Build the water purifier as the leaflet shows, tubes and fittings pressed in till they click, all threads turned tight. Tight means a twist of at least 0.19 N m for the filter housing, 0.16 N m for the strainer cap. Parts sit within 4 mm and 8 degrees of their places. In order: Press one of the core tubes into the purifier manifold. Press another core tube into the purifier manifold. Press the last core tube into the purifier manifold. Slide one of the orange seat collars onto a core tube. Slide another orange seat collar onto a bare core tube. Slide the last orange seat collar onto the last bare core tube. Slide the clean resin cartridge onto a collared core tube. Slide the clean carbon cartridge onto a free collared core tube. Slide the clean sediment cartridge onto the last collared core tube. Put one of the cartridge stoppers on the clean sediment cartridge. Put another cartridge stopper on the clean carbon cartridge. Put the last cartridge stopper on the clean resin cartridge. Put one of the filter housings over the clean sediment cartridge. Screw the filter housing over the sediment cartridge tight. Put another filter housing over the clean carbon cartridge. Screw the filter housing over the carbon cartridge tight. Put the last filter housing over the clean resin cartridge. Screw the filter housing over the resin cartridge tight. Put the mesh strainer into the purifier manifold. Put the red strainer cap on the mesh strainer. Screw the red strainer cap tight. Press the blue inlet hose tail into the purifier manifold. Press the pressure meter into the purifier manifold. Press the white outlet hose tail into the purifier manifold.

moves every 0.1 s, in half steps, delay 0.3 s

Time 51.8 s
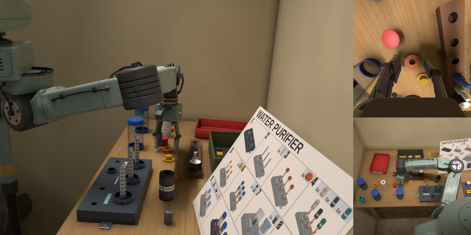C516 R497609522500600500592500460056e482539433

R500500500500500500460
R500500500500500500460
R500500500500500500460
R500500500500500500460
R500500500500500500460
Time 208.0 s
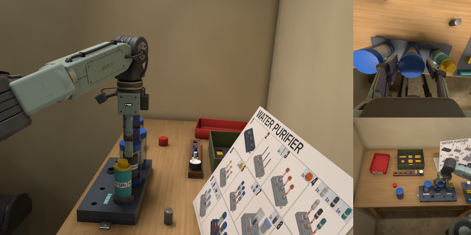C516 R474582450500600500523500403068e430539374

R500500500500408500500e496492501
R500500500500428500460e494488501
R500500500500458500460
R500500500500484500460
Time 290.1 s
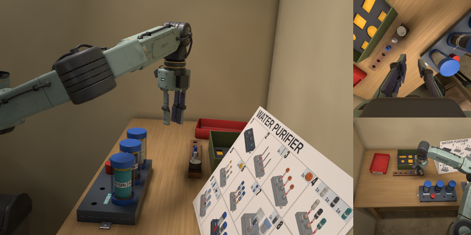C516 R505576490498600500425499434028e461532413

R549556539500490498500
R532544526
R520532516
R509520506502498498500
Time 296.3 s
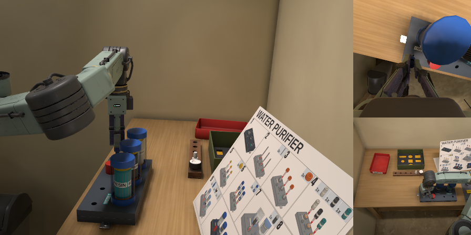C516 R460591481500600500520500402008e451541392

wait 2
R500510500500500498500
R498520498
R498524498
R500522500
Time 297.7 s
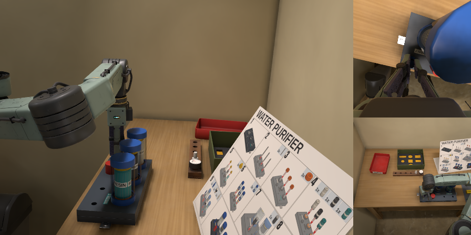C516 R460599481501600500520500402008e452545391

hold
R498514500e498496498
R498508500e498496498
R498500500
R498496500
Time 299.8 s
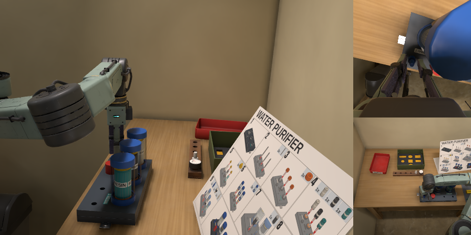C516 R460596481501600500520500402026e451542392

R527396491500470500528
R544430485498448500500e497482507
R563464481498430500500e499490504
R584490483498422500500e501494506
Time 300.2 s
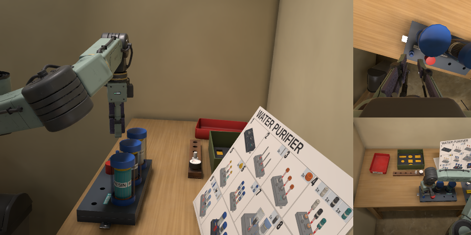C516 R461576481501600501528500404026e450536393

R602502488498422500500e513504516
R611508496500430500500e517496525
R613508502500438500500e525500534
R613506506500444498500e533510544
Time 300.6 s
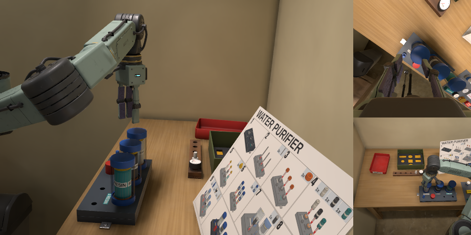C516 R473569478500600501564500423051e450534394

R614510507499448496500e541522553
R612524510499452496500e537522552
R604542509500456498500e528510545
R579570506500468498500e518514527
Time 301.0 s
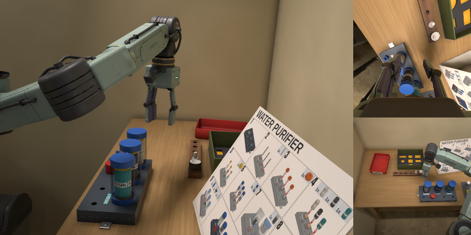C516 R495570477499600500592501460054e455535401

R556588503499478496500e515530511
R527588503e512544498
R511574502502496498500e506538491
R502552500
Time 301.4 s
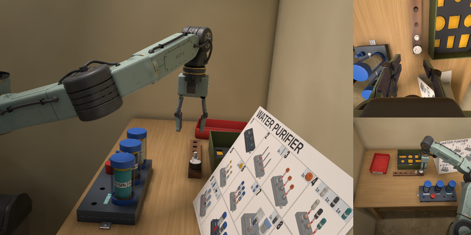C516 R516577479499600500599501489054e462538410

R500536498
R500520500
R500512500
R500506500
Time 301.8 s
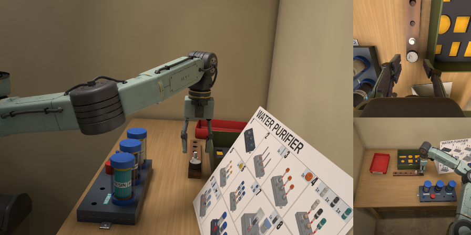C516 R519593479499600500600501494054e463546409

hold
hold
hold
hold
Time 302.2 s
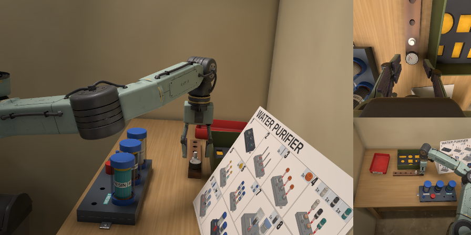C516 R519596479500600501600500494054e464548409

R500518500
R498536500
R498540500
R500528502
R500514502
hold
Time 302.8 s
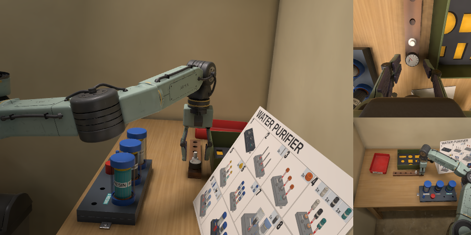C516 R519599479500600500600500494054e464550408

hold
R500500498500500500473
hold
R500500500
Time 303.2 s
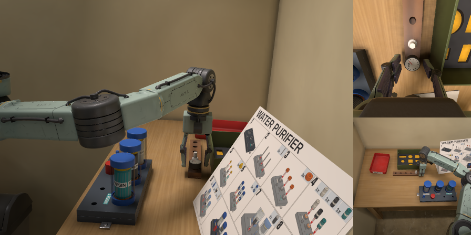C516 R519603479500600501600500494054e464552408

Re500492502
hold
hold
hold
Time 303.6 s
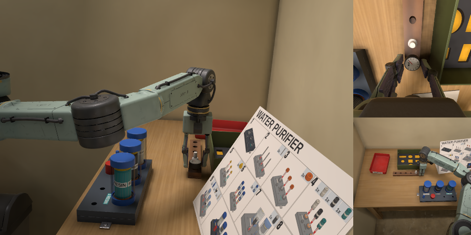C516 R519603479500600501600500494038e464552408

hold
hold
hold
R500476500
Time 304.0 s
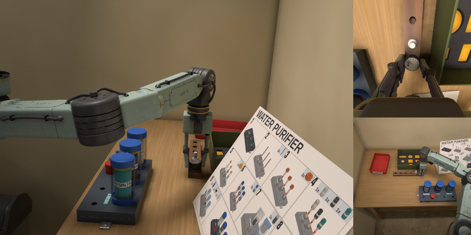C516 R519603479500600500600500494035e464551408

R500450500
R498418498
R493398495e492446510
R483388487e484438501
R467392478e477444488
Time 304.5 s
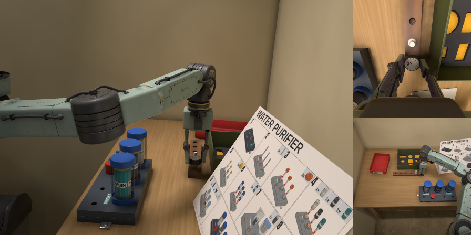C516 R519598479500600500600500494035e464549408

R448406466e467454468
R432424455e457462451
R415442444e448472435
R406462439e442486426
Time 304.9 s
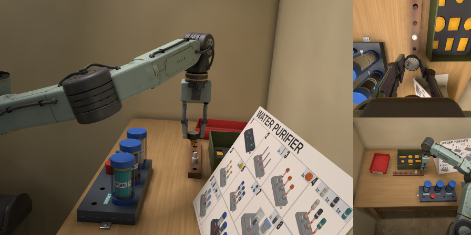C516 R514574476501600501600499494035e459536406

R401480436498500502500e437496423
R401488434e434502426
R399492433e430508426
R401492434e417494431
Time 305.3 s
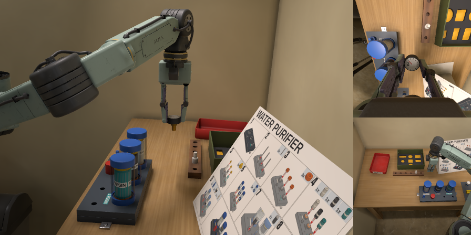C516 R499564466501600501600499494035e450532395

R399496435e399482433
R399504437e399496437
R411530443e410522441
R425562450e408522447
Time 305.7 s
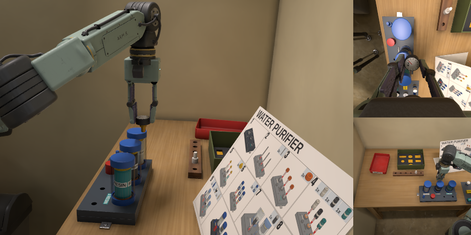C516 R479562453501600500600499494035e435532380

R450590467e428526459
R472604485e462536473
R491596496e490544482
R498580498e498536488
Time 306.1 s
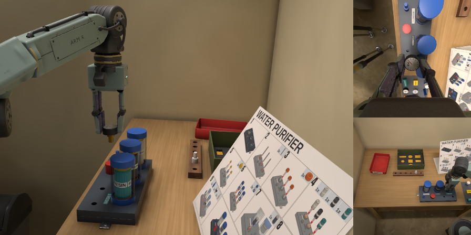C516 R461567442501600500600499494035e415533368

R500556500
R500536500
R500520500
R500512500
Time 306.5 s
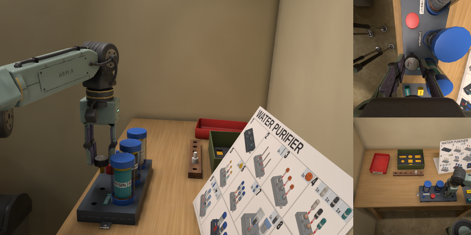C516 R457587439499600500600501494035e410541364

hold
hold
hold
hold
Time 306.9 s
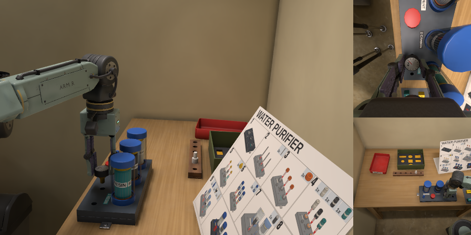C516 R457593439500600500600500494035e410544363

hold
R500510500
R500520498502500502500
R500524498
R500522498
R500520500
R498520500
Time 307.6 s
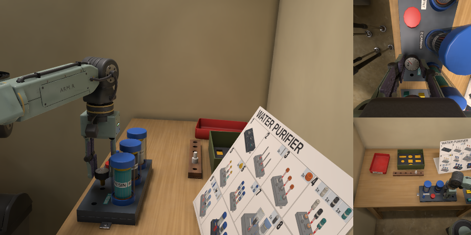C516 R457595439499600501600501494035e410546363

R500520500
R500518500
R500518500
R500522500e498504498
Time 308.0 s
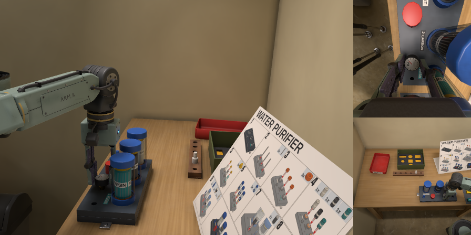C516 R457599439499600501600501494035e410548362

R500520500
hold
hold
R500512500
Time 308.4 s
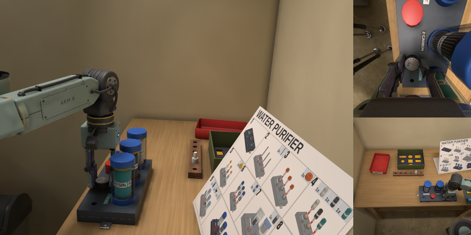C516 R457601439500600501600500494036e410548362

R500506500
R500500500
R500494500
hold
hold
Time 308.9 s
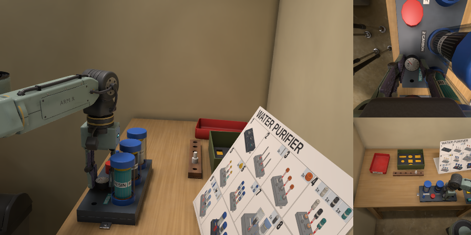C516 R457601439500600501600501494035e410548362

hold
R500494500500500500514
hold
hold
hold
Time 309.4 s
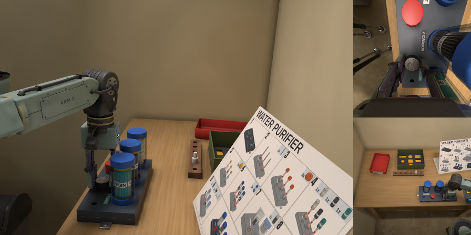C516 R457601439499600501600501494035e410548362

hold
hold
hold
hold
